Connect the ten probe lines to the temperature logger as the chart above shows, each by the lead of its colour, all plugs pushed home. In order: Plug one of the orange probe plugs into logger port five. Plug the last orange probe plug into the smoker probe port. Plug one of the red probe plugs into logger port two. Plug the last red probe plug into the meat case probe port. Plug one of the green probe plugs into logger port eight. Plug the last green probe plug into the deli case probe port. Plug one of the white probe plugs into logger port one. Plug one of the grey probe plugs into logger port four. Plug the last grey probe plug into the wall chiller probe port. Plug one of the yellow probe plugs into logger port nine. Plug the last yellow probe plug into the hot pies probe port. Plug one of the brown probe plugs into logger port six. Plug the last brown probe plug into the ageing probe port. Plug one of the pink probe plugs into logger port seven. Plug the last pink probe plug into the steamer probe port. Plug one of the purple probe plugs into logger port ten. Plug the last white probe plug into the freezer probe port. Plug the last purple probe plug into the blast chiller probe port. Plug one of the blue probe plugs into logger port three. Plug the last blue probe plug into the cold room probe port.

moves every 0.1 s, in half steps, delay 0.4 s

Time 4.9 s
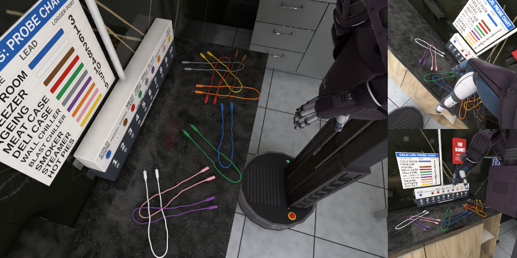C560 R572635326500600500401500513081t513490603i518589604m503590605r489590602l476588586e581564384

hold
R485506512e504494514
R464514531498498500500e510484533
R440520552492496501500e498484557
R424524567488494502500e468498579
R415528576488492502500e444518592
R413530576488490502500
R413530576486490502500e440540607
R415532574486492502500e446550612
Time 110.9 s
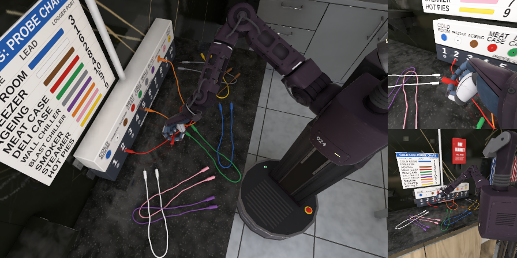C560 R474696349489581442402502521001t514529590i516548592m506538553r492536547l482535543e532624416

B506505494
B516514484
B527524472
B537533462
B544538456
B547540454
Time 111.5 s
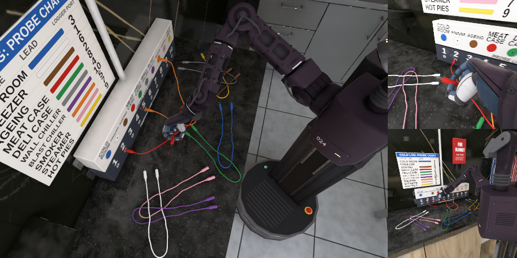C560 R474696349489580442402502521001t514529590i516548592m506538553r492536547l482535543e532624416

B546539453
B542535457
B534529465
B524521476
B513511487
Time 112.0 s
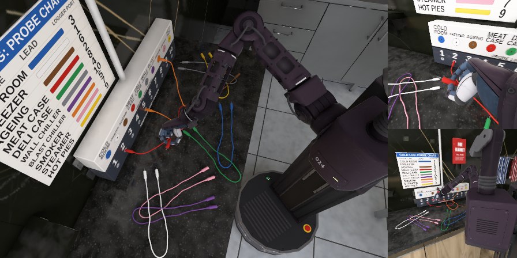C560 R469695344481581444406502534001t514529590i516548592m506538553r492536547l482535543e536624404

hold
hold
hold
hold
hold
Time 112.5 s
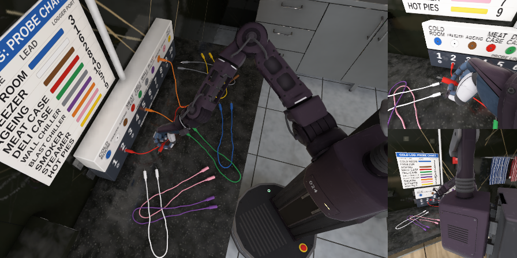C560 R464696341475581446410502544001t514529590i516548592m506538553r492536547l482535543e538624394

hold
hold
hold
Rt504514493
hold
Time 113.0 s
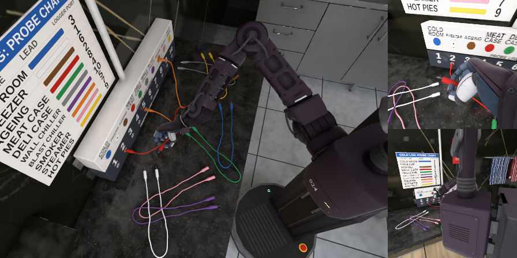C560 R464696342475580446410502544001t514529590i516548592m506538553r492536547l482535543e538624394

R504496502500502500500
R514488520501506497500
R520480535499514494500
R520480535498526488500
R515486526497534483500e509464483
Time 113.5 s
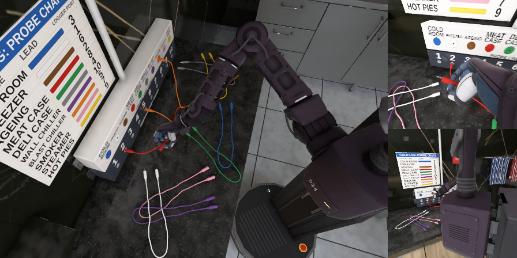C560 R464696342475580446410502544001t515529590i516548592m506538553r492536547l482535543e538624394

R509490520497536483500e502472483
R506490519496536484500
R506488522493538483500
R506488522493538483500
R505488520491536484500
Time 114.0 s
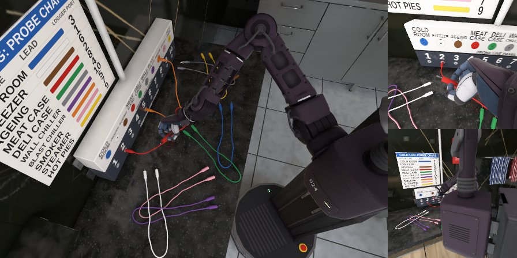C560 R468692349473582449419509558001t515529590i516548592m506538553r492536547l482535543e542617392

R502490520491536484500
R500490521489536485500
R499488522488538486500
R497488523487536489500
R494490522487536489500e496496493
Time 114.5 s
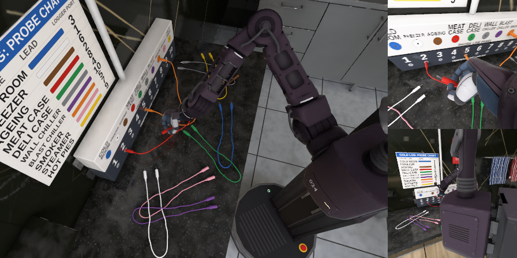C560 R469690355468583453444523579001t515529590i516548592m506538553r492536547l482535543e542610387

R494492522487536489500t501514493
R491492521485538490500
R490492519484536493500
R489494520483536494500
R486496520484536496500
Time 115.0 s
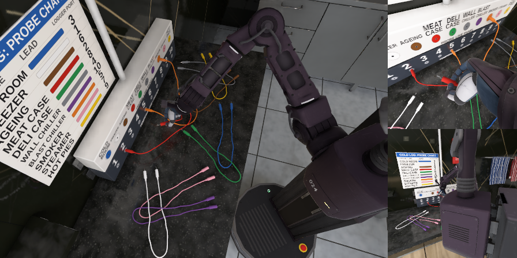C560 R468687361463581455475538589001t515529590i516548592m506538553r492536547l482535543e542607384

R481500520484536496500
R473504522485534497500e481512495
R463510528486530499500e473520493
R448518530
R440526528
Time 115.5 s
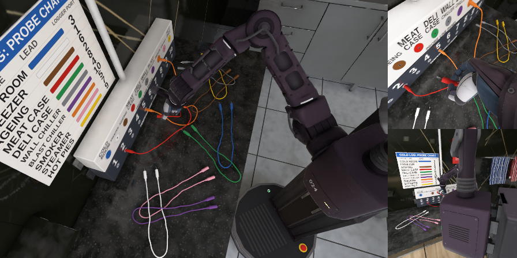C560 R464686367454578457507551586001t514529590i516548592m506538553r492536547l482535543e540609385

R447528521500502500500
R461522513
R481510504501500502500
hold
hold
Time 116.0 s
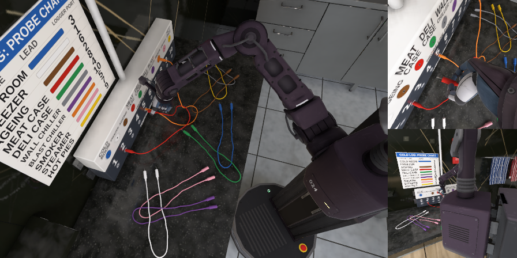C560 R453689374447575460524559577001t514529590i516548592m506538553r492536547l482535543e532616383

R502498499
hold
hold
hold
hold
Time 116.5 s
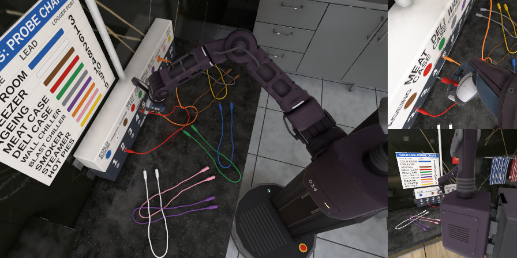C560 R448692376447575460524559577001t514529590i516548592m506538553r492536547l482535543e528620382

hold
R503498498
hold
R503496498
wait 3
R490498506500508500500
R476496511500514500500
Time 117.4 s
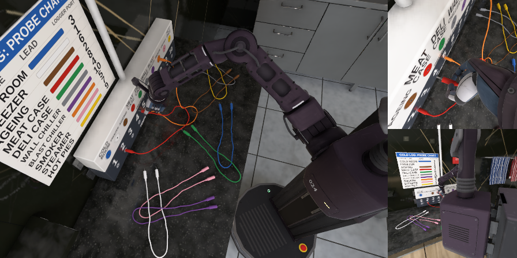C560 R448692376447575460524559577001t514529590i516548592m506538553r492536547l482535543e528620382

R475496509500512500500
R484498504
R492498502
R494498501
R494498501
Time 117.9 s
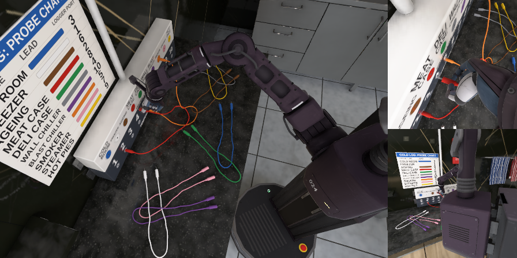C560 R445692378445575463529559576001t514529590i516548592m506538553r492536547l482535543e526621380

R494498501
hold
hold
hold
hold
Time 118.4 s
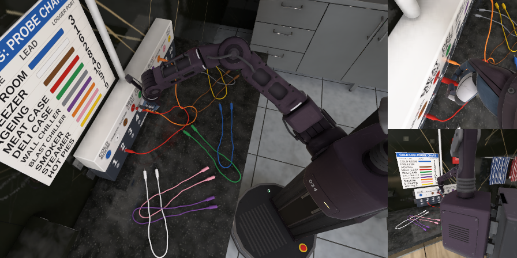C560 R442692379444575464529558576001t514529590i516548592m506538553r492536547l482535543e524623379

hold
Rt504519489i504482487
R501498497t504520488i504481486
R496496498502504503500
R490496499501508506500i505480485
R486496499
R484498500501504502500
R484498500502504499500
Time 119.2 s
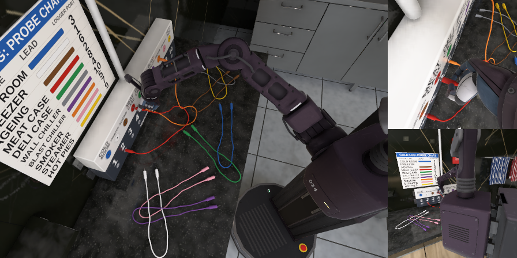C560 R442692379444575464529559576000t514530590i515548592m506538553r492536547l482535543e523623378

R482496501
R480496502
R480498502
hold
R483498498
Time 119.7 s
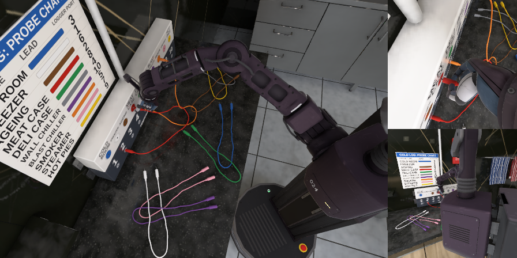C560 R440691379441574467532558575000t512530590i515548592m506538553r492536547l482535543e522624376

hold
hold
hold
R485496497501504506500
R485496497502508508500
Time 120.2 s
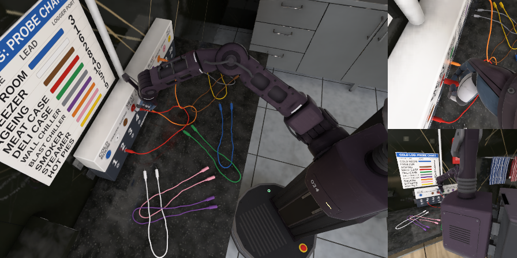C560 R439691380441574468533558574000t510531589i515548592m506538553r492536547l482535543e520625375

R485494497502508508500
R483492498502504503500
hold
hold
R485494497
hold
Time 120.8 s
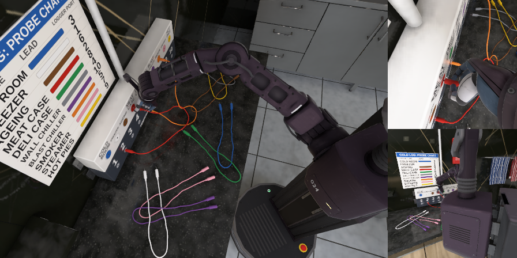C560 R438691380437572471534559573000t509531589i515548592m506538553r492536547l482535543e521624375

hold
R485496497501500502500
R484498496
R484500496501500502500
R482500497501500502500
R482502497
R486502496501500502500
R490500494
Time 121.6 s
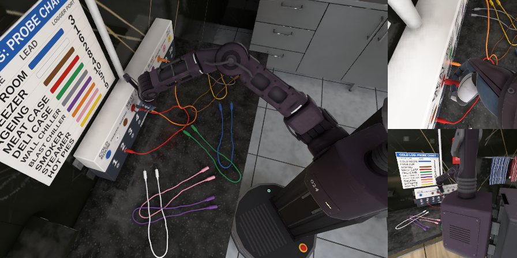C560 R438691380437572472535559573000t509531589i515549592m506538553r492536547l482535543e520624374

R490500494500500500500
hold
hold
hold
R494500494t507517490i504482487
